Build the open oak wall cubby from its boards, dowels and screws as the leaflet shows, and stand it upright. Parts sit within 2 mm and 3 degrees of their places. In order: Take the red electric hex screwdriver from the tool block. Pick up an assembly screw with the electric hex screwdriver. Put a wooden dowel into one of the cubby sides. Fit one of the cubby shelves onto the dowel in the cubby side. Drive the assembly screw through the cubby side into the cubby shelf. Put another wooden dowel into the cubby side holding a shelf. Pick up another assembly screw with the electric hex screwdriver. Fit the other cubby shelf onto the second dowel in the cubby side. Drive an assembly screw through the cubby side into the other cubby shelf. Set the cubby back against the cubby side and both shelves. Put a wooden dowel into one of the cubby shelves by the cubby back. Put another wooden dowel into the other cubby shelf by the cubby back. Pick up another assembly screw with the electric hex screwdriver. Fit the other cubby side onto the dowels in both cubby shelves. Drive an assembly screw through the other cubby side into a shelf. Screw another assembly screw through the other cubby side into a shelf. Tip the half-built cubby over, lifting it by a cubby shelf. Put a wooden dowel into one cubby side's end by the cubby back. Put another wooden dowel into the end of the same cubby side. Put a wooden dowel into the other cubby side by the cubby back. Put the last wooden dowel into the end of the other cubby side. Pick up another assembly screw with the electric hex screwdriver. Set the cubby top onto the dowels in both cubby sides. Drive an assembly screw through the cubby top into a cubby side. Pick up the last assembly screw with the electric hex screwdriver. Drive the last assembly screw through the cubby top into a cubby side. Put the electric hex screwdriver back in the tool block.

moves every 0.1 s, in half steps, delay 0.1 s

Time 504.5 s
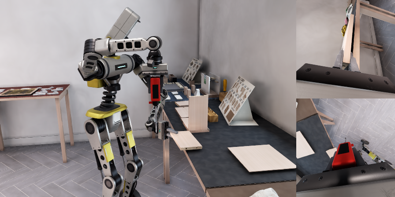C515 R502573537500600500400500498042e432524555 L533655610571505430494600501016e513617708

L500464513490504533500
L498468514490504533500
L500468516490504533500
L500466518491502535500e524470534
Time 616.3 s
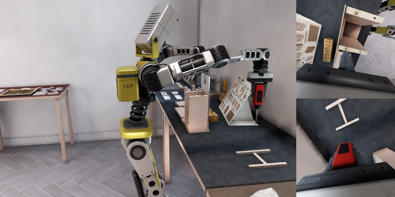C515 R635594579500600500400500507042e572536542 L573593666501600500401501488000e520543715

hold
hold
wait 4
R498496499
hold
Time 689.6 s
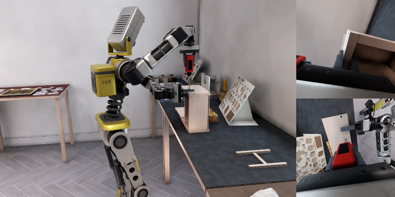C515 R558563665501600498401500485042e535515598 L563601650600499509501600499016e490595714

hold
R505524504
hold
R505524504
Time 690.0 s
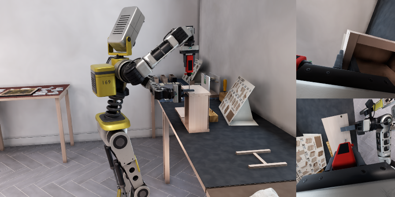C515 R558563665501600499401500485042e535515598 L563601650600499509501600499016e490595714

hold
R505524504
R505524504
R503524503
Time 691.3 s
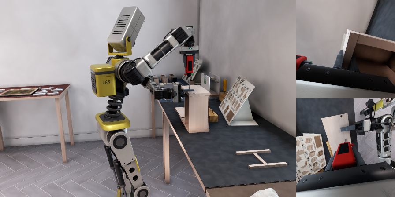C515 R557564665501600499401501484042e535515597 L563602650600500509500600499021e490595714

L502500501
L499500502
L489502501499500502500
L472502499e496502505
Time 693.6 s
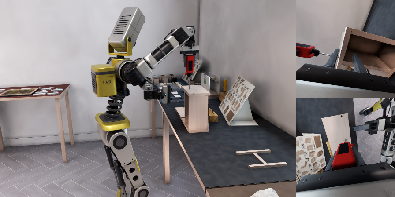C515 R558562665500600499401499484042e534515598 L546603652600502509498600498044e485599718

R498476499 L478524587e443474575
R500492500 L486530593e436470574
R500498500 L487532595e430468569
L487532595e427468561
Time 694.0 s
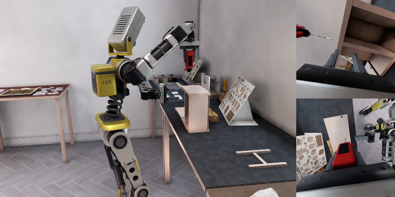C515 R558556665500600500401500484042e533513598 L541608670600502509498600498044e473594734

L489536593e429468552
L489538593e431468543
L489538593e433470535
L486538593e437472527
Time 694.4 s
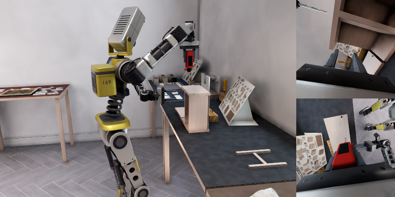C515 R558556665500600500401500484042e533513598 L539616691600502509498600498044e457586746

L484540592e442476521
L483540591e450478515
L481540584
L480536575
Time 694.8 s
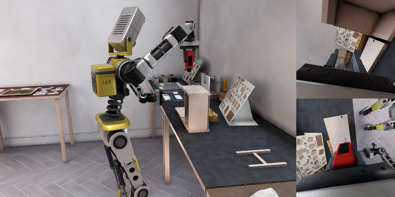C515 R558556665500600500401500484042e533513598 L535624711600502509498600498044e444581752

L483528559
L487520539
L493510518
hold
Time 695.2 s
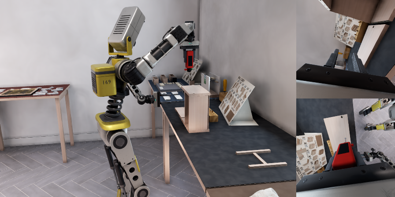C515 R558556665500600499401500484042e533513598 L532631724600502509498600497044e438579753

L500500500
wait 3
L498498499
R498498499
hold
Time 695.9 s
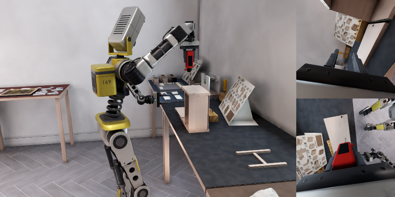C515 R558556665500600499401500484042e533513598 L531631725600502509498600497044e437579753

hold
hold
B504500505
B514500518
L499500502 B527501535
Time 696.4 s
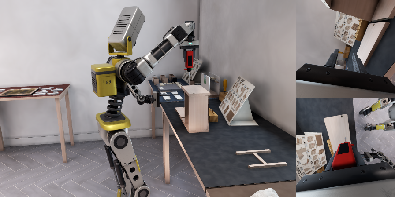C515 R558556666500600500401500483042e534513599 L531630726599502511498600498044e437579753

R503502505 B538502550
B545502559
R499498504 L499502502 B546502560
B542502554
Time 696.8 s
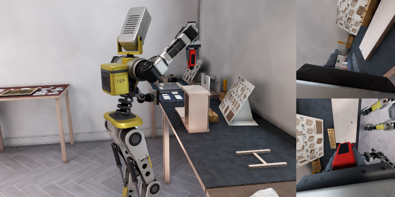C515 R566556692500600499405500468042e550513618 L529631747597502526498600497044e433579757

B532502542
B519501525
R497496495501500498500 L500498497
R499496492 L501496496
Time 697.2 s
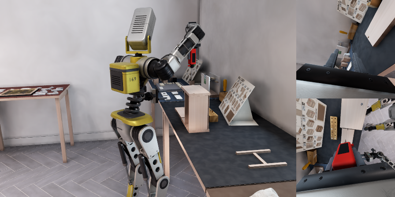C515 R569556711500600499410500457042e563513639 L526631761593502536499600497044e428579761

hold
R500498500
hold
hold
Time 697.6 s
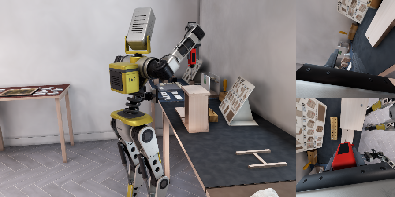C515 R568556709501600500409500458042e563512638 L527631760593502536499600497044e429579761

hold
R510512498500496500500
R523530498500492500500
R538550496500486500500
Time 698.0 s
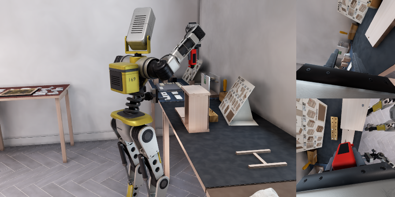C515 R570558709501600500410501456042e564513638 L527631760593502536499600497044e429579761

R548566494500482500500
R556578493502478501500
R559582493502478501500
R559582493500478500500
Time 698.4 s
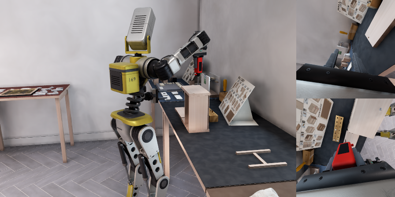C515 R581574708500600500418500443042e570520636 L527631760593502536499600497044e429579761

R559582493500478500500
R559582493500478500500
R559580493501478498500
R555574494501478498500
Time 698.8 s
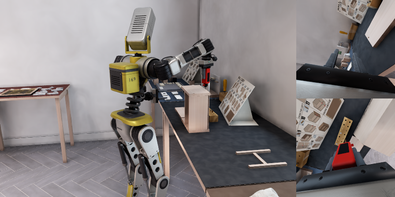C515 R594593706500600500429500430042e577531636 L527631760593502536499600497044e429579761

R548566494500482500500
R531552495500488500500
R514534499
R503514500
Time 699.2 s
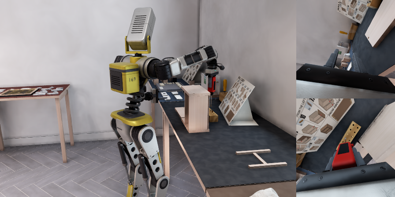C515 R603607705500600501437500422042e579541637 L527631760593502536499600497044e429579761

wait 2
R500498500
hold
R500504500
R499510502
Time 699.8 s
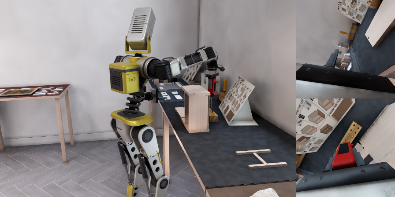C515 R603608705500600501437500422042e580542638 L527631760593502536499600497044e429579761

R499514502
R500514500
R500512500
R498510499
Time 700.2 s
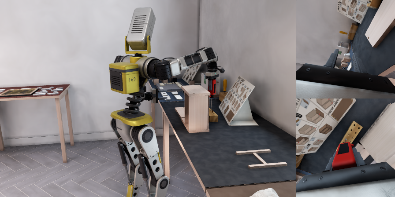C515 R603611705500600501437500422042e580544638 L527631760593502536499600497044e429579761

R498506499
hold
R500506500
hold
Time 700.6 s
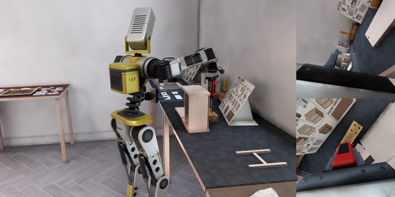C515 R603612705500600501437501422042e580544638 L527631760593502536499600497044e429579761

hold
hold
hold
hold
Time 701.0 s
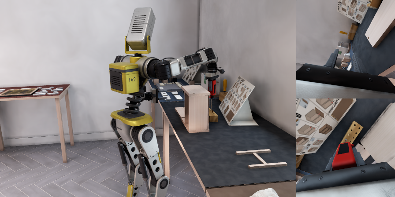C515 R603612706500600501437501422042e580544638 L527631760593502536499600497044e429579761

hold
hold
hold
hold
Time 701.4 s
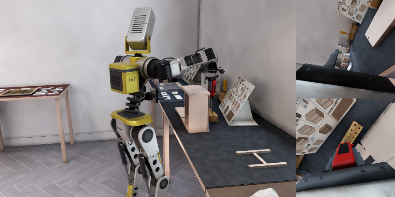C515 R603612706500600501437501422042e580544638 L527631760593502536499600497044e429579761

hold
R498492499
R498476499
R500454500
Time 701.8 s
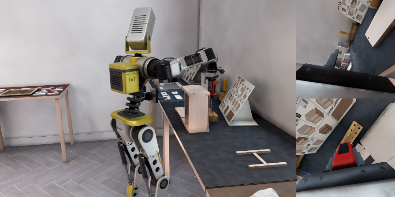C515 R603612705500600500437500422042e580544638 L527631760593502536499600497044e429579761

R498442499
R500446500
R500462500
R499480502
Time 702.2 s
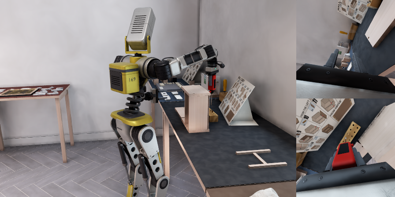C515 R603601705500600501437501422042e579539637 L527631760593502536499600497044e429579761

hold
hold
hold
R500516500
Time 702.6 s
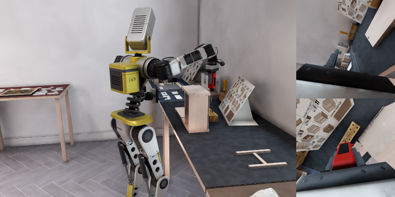C515 R603599706500600501437500422042e579538637 L527631760593502536499600497044e429579761

R500534500
R501540498
R501534498
R500520500
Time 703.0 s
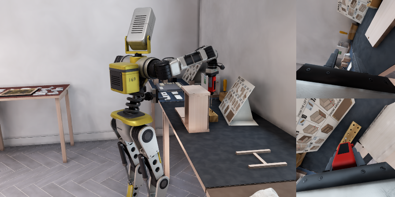C515 R603606706500600501437500422042e579541638 L527631760593502536499600497044e429579761

hold
hold
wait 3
R500496497
hold
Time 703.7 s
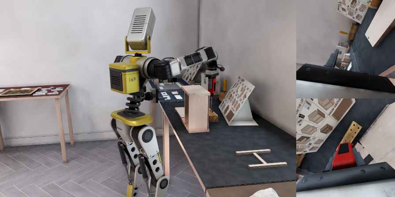C515 R603608706500600501437500422042e580543638 L527631760593502536499600497044e429579761

hold
hold
R499506502
R497512500
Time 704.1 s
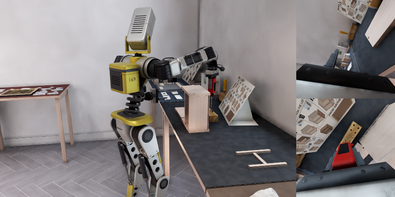C515 R603608705500600501437500422042e580542637 L527631760593502536499600497044e429579761

R498516499
R498514499
R498514499
R500512500
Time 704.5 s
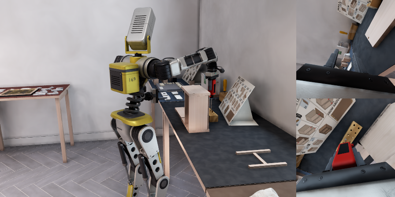C515 R603611705500600501437500422042e580544637 L527631760593502536499600497044e429579761

hold
hold
hold
R498488499
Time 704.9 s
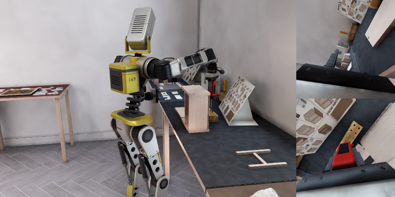C515 R603613705500600501437500422042e580545638 L527631760593502536499600497044e429579761

R498474499
R500452500
R500438500e492466501
R500442500
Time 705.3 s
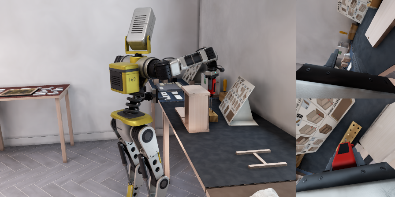C515 R603608705500600501437500422042e580542637 L527631760593502536499600497044e429579761

R500456500
R500476500
hold
hold
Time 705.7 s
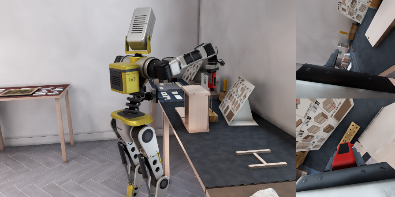C515 R603598705500600501437500422042e579537637 L527631760593502536499600497044e429579761

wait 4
R500500500
hold
hold
hold
